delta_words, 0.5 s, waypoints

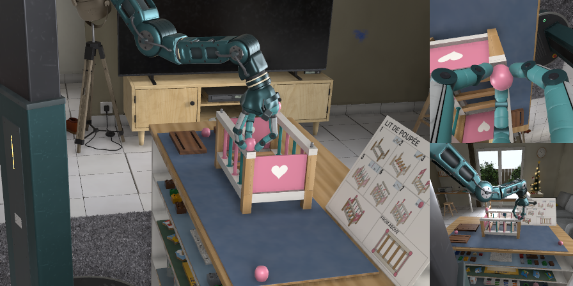R 114 589 1517, -14 99 8, -91 -16 38, 24, tips 0 -21 151, 18 10 151, -17 10 151. Base. Camera 795, 1 36 93, 100 -4 0

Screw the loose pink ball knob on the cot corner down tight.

R right 0 tipnear 1 ccw 32 open 3t500499500i501500500m499501500 B500500500
